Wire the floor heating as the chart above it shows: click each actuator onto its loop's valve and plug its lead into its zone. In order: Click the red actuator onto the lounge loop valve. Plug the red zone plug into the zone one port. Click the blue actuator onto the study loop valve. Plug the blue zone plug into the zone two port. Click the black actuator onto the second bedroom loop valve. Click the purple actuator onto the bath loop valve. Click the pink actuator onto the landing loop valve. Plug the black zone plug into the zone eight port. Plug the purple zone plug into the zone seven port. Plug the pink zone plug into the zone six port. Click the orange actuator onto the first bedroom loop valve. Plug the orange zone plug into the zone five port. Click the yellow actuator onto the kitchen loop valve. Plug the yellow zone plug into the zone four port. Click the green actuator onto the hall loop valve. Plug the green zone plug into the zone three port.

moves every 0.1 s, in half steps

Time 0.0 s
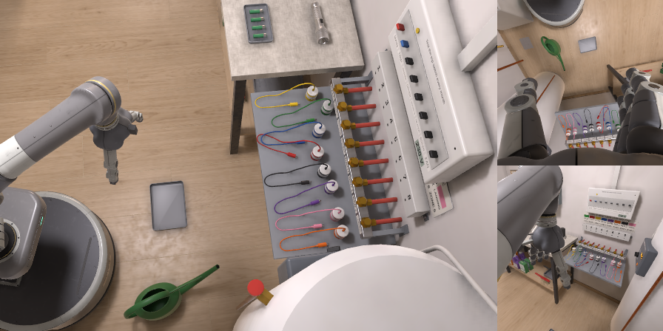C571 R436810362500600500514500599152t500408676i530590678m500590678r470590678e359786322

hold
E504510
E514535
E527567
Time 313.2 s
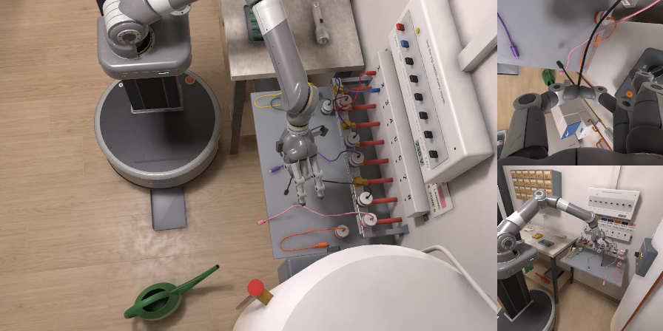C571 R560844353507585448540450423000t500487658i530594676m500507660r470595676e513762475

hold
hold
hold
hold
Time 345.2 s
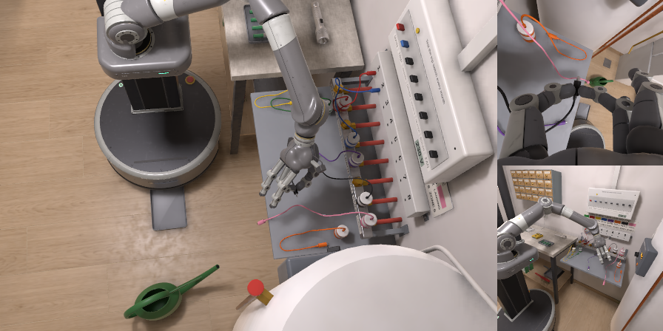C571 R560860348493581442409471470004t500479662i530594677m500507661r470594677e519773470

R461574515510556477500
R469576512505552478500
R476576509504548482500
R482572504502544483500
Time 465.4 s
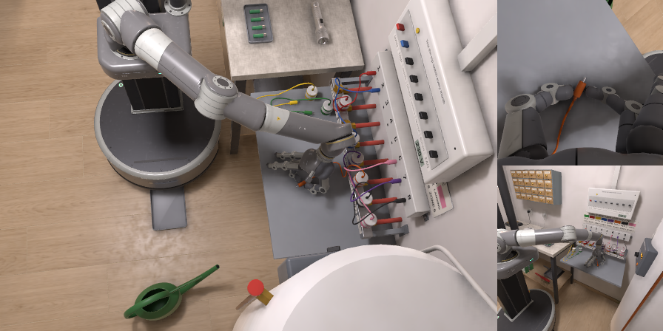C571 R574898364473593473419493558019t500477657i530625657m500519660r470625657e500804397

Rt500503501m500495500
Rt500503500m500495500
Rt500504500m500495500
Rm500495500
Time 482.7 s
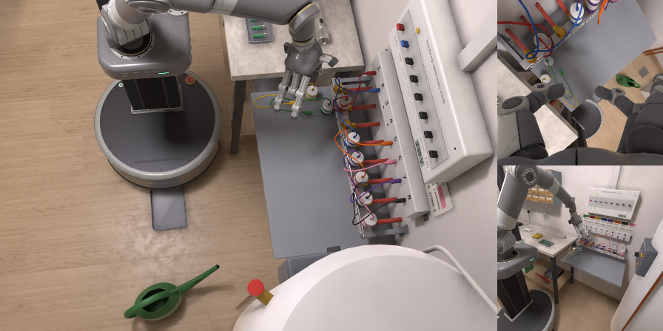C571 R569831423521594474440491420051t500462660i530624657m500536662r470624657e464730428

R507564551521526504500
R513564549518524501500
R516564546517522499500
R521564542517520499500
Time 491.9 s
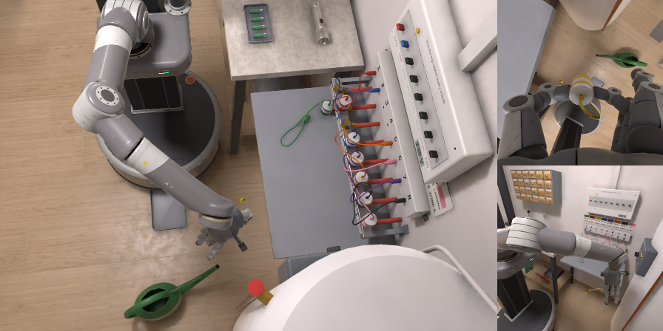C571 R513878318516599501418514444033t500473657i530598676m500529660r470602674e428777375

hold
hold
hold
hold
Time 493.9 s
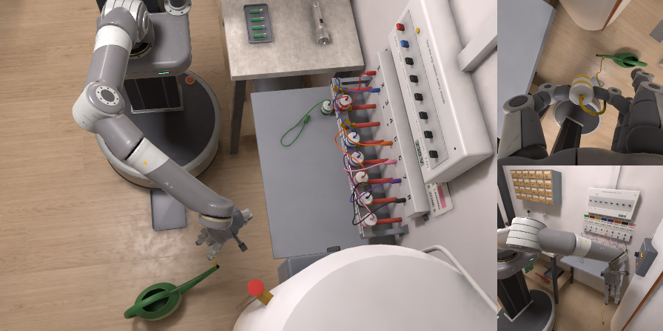C571 R513878318516599501418514444033t500473657i530598676m500529660r470602674e428777375

hold
hold
hold
hold
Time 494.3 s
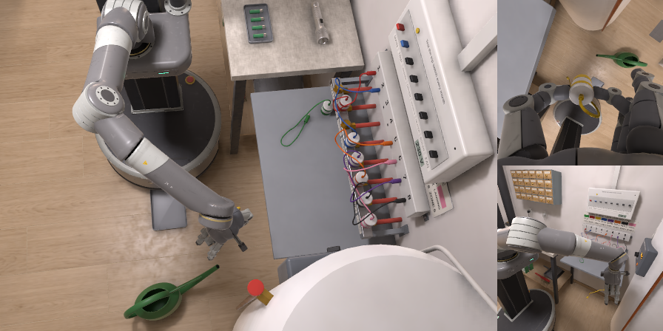C571 R513878318516599501418514444033t500473657i530598676m500529660r470602674e428777375

hold
hold
hold
hold
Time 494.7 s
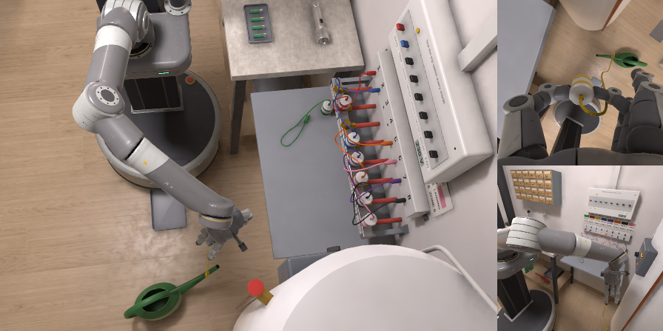C571 R513878318516599501418514444033t500473657i530598676m500529660r470602674e428777375

hold
hold
hold
hold
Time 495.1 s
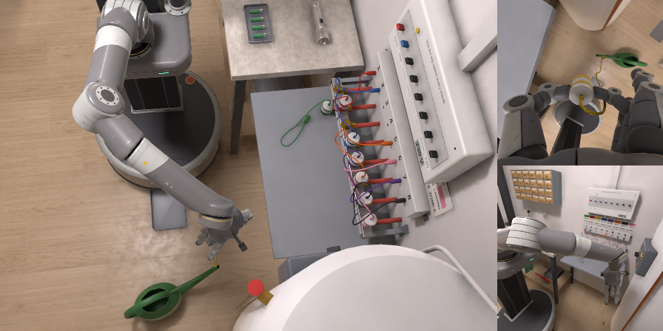C571 R513878318516599501418514444033t500473657i530598676m500529660r470602674e428777375

hold
hold
hold
hold
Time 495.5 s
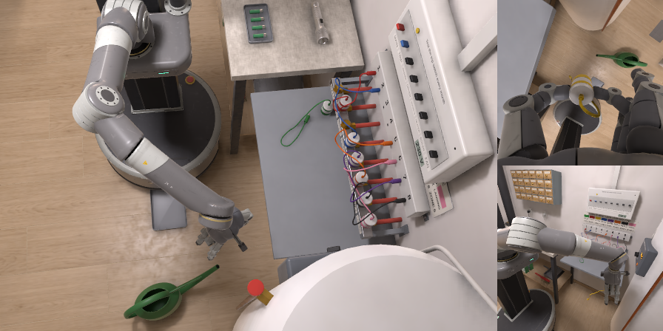C571 R513878318516599501418514444033t500473657i530598676m500529660r470602674e428777375

hold
hold
hold
hold
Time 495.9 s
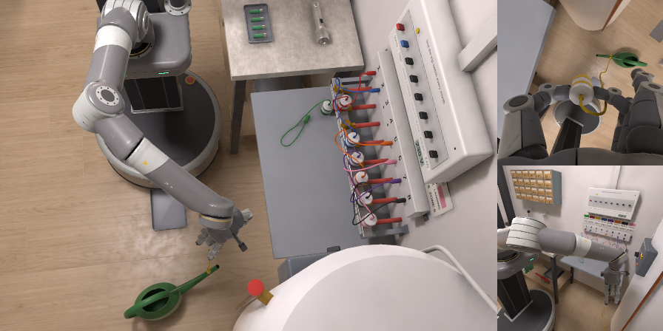C571 R513878318516599501418514444033t500473657i530598676m500529660r470602674e428777375

hold
hold
hold
hold
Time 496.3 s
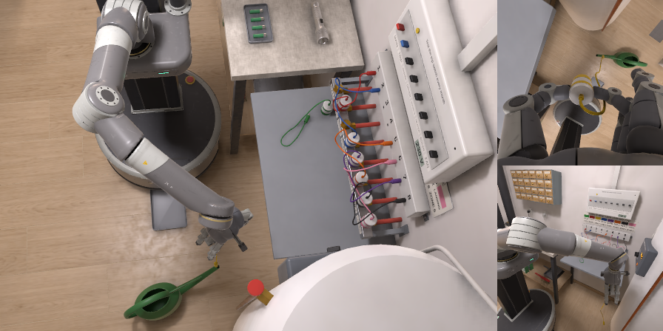C571 R513878318516599501418514444033t500473657i530598676m500529660r470602674e428777375

hold
hold
hold
hold
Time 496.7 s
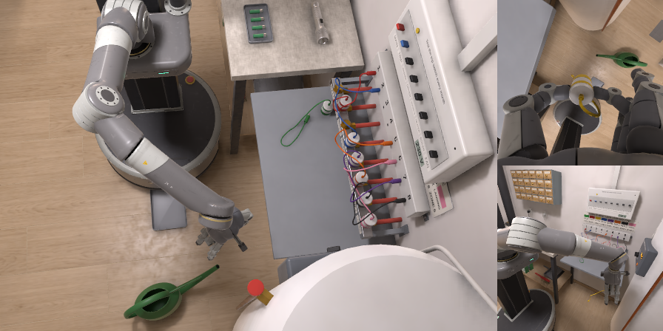C571 R513878318516599501418514444033t500473657i530598676m500529660r470602674e428777375

hold
hold
hold
hold
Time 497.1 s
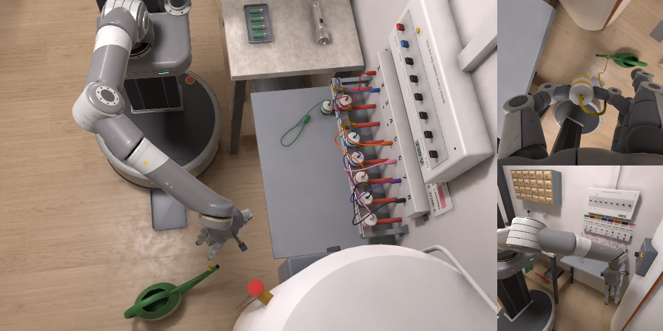C571 R513878318516599501418514444033t500473657i530598676m500529660r470602674e428777375

hold
hold
hold
hold
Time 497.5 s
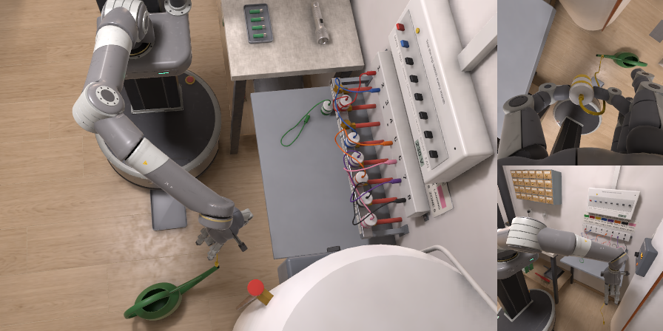C571 R513878318516599501418514444033t500473657i530598676m500529660r470602674e428777375

hold
hold
hold
hold
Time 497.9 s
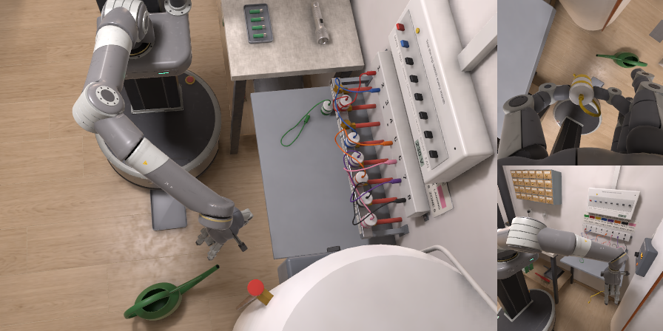C571 R513878318516599501418514444033t500473657i530598676m500529660r470602674e428777375

hold
hold
hold
hold
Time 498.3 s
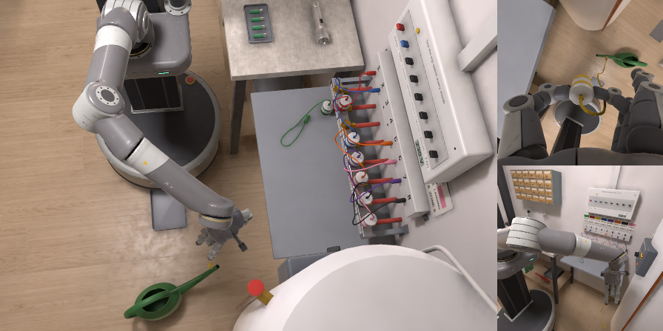C571 R513878318516599501418514444033t500473657i530598676m500529660r470602674e428777375

hold
hold
hold
hold
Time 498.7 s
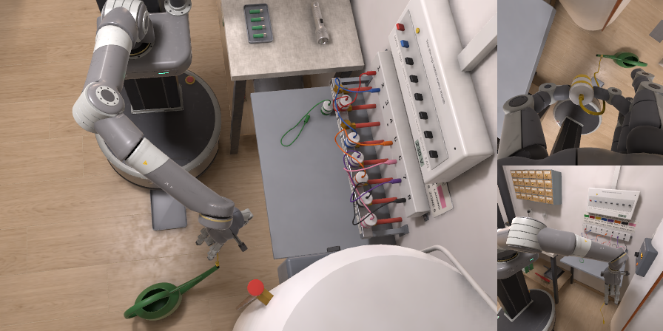C571 R513878318516599501418514444033t500473657i530598676m500529660r470602674e428777375

hold
hold
hold
hold
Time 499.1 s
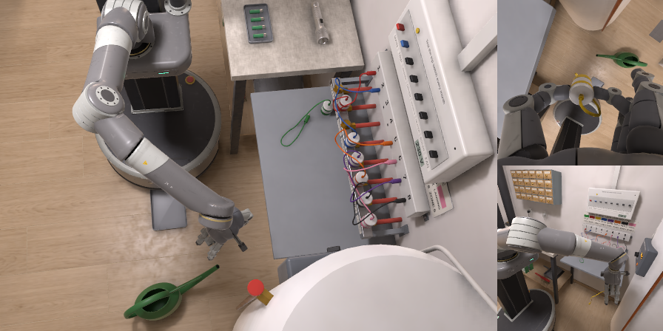C571 R513878318516599501418514444033t500473657i530598676m500529660r470602674e428777375

hold
hold
hold
hold
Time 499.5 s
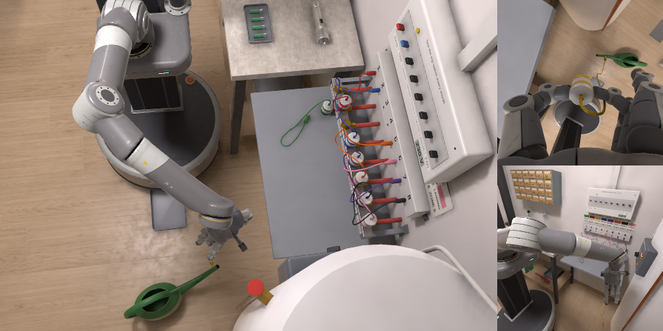C571 R513878318516599501418514444033t500473657i530598676m500529660r470602674e428777375

hold
hold
hold
hold
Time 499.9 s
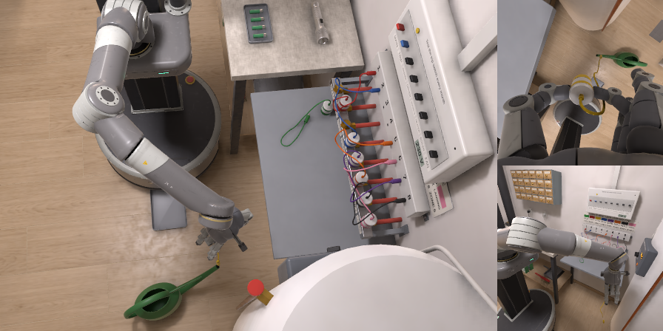C571 R513878318516599501418514444033t500473657i530598676m500529660r470602674e428777375

hold
hold
hold
hold
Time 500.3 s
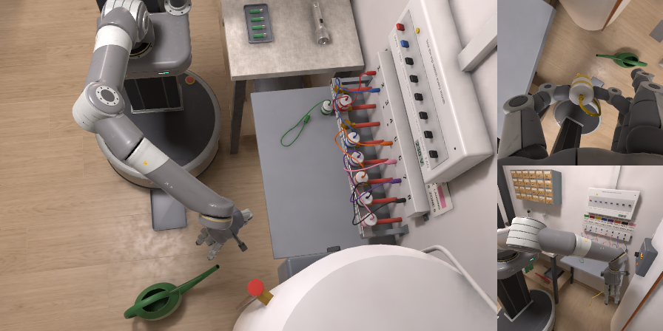C571 R513878318516599501418514444033t500473657i530598676m500529660r470602674e428777375

hold
hold
hold
hold
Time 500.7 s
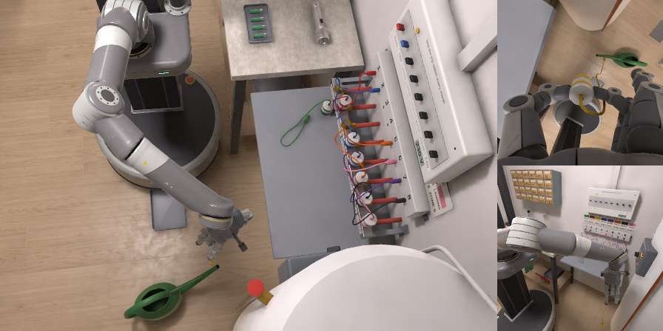C571 R513878318516599501418514444033t500473657i530598676m500529660r470602674e428777375

hold
hold
hold
hold
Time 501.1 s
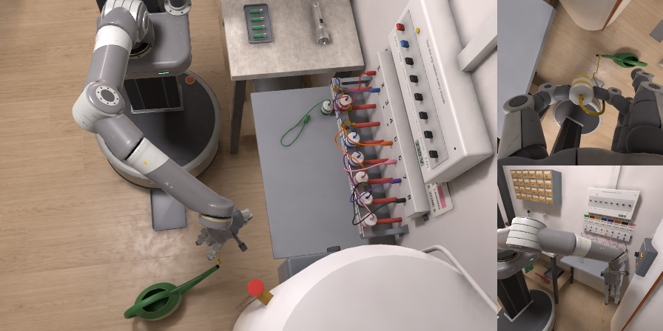C571 R513878318516599501418514444033t500473657i530598676m500529660r470602674e428777375

hold
hold
hold
hold
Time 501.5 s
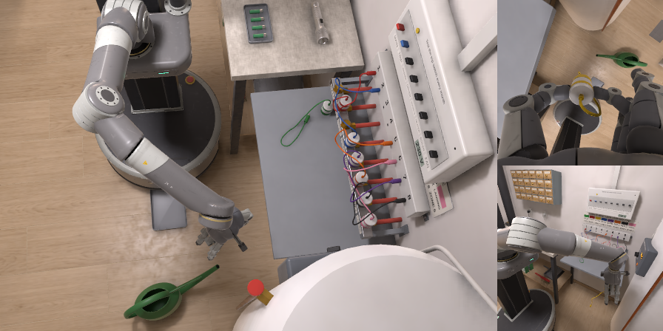C571 R513878318516599501418514444033t500473657i530598676m500529660r470602674e428777375

hold
hold
hold
hold
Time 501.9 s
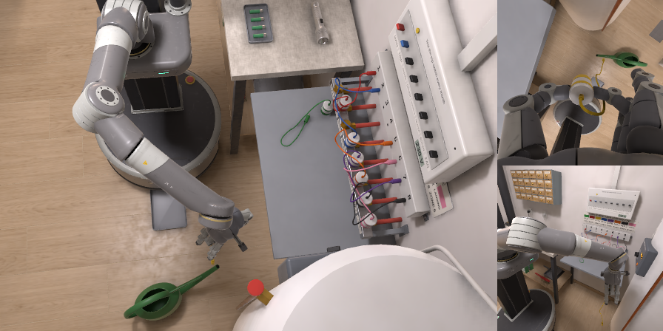C571 R513878318516599501418514444033t500473657i530598676m500529660r470602674e428777375

hold
hold
hold
hold
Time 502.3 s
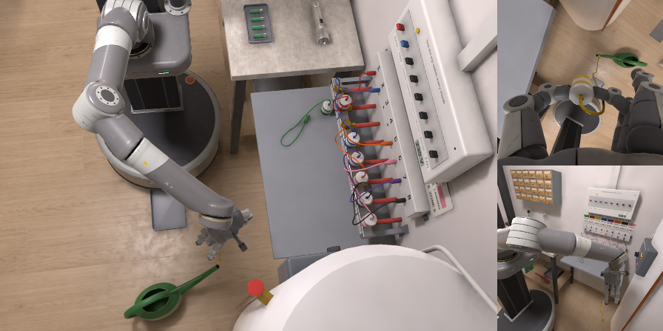C571 R513878318516599501418514444033t500473657i530598676m500529660r470602674e428777375

hold
hold
hold
hold
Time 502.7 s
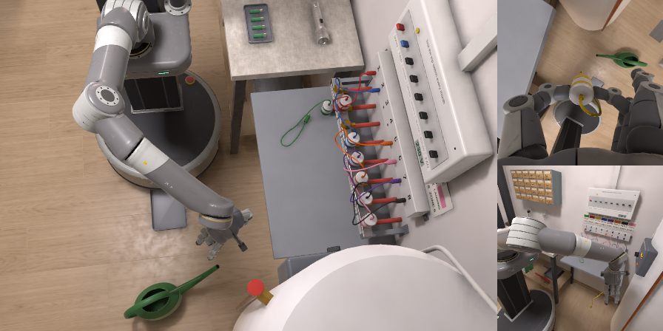C571 R513878318516599501418514444033t500473657i530598676m500529660r470602674e428777375

hold
hold
hold
hold
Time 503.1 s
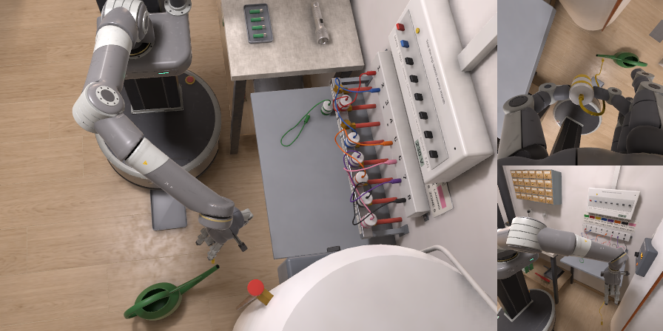C571 R513878318516599501418514444033t500473657i530598676m500529660r470602674e428777375

hold
hold
hold
hold
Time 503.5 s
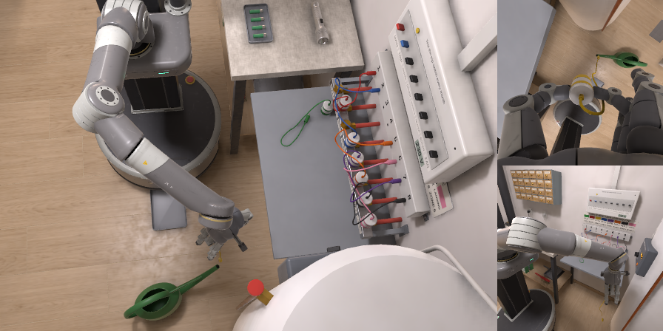C571 R513878318516599501418514444033t500473657i530598676m500529660r470602674e428777375

hold
hold
hold
hold
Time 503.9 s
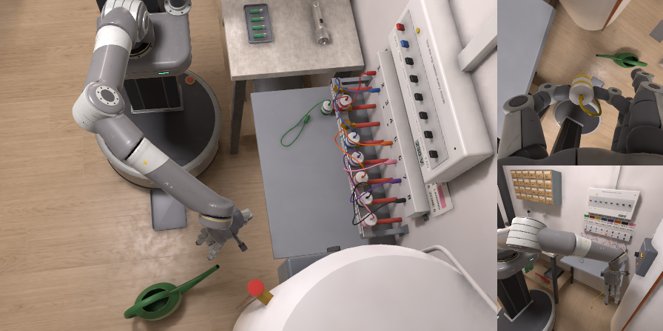C571 R513878318516599501418514444033t500473657i530598676m500529660r470602674e428777375

hold
hold
hold
hold
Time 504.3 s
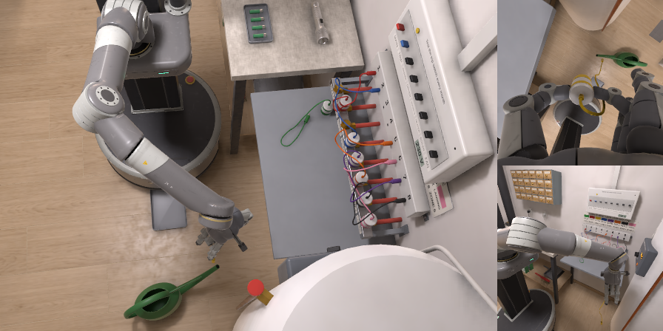C571 R513878318516599501418514444033t500473657i530598676m500529660r470602674e428777375

hold
hold
hold
hold
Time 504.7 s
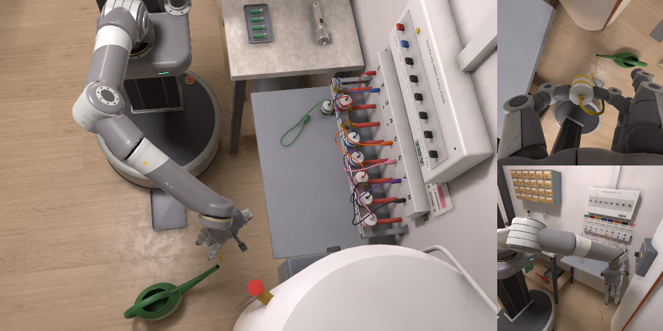C571 R513878318516599501418514444033t500473657i530598676m500529660r470602674e428777375

hold
hold
hold
hold
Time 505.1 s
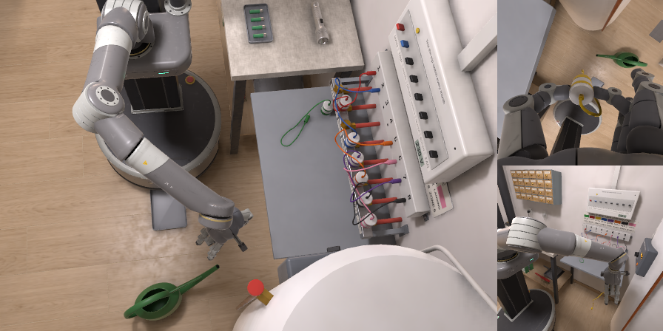C571 R513878318516599501418514444033t500473657i530598676m500529660r470602674e428777375

hold
hold
hold
hold
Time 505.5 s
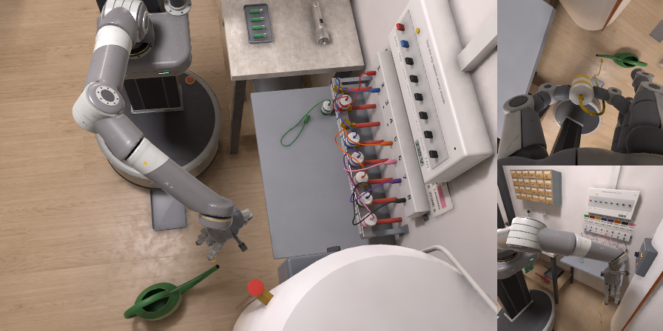C571 R513878318516599501418514444033t500473657i530598676m500529660r470602674e428777375

hold
hold
hold
hold
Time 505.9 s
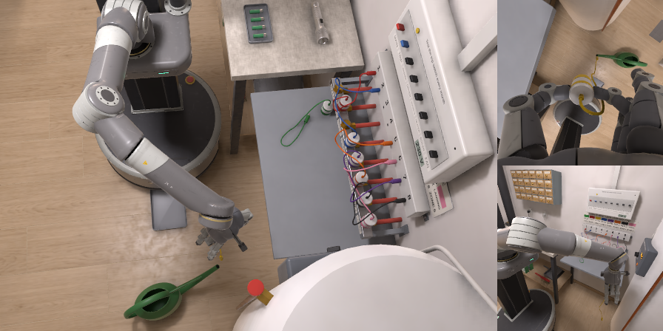C571 R513878318516599501418514444033t500473657i530598676m500529660r470602674e428777375

hold
hold
hold
hold
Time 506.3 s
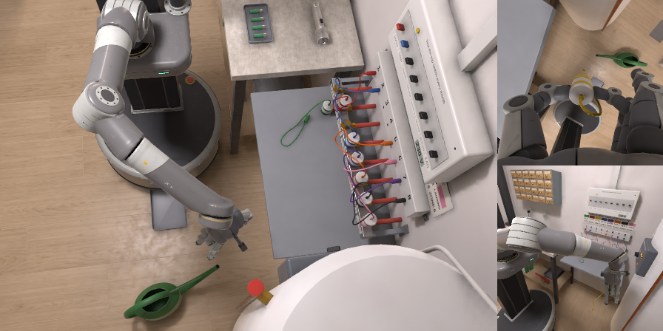C571 R513878318516599501418514444033t500473657i530598676m500529660r470602674e428777375

hold
hold
hold
hold
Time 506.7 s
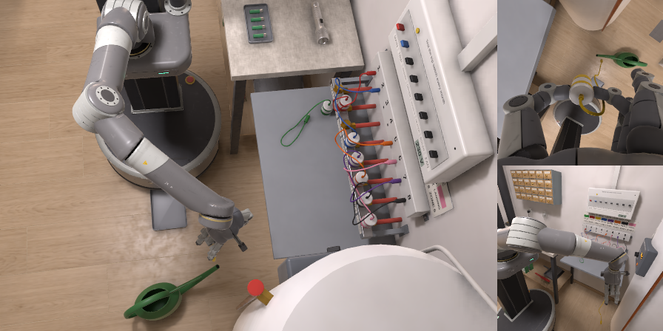C571 R513878318516599501418514444033t500473657i530598676m500529660r470602674e428777375

hold
hold
hold
hold
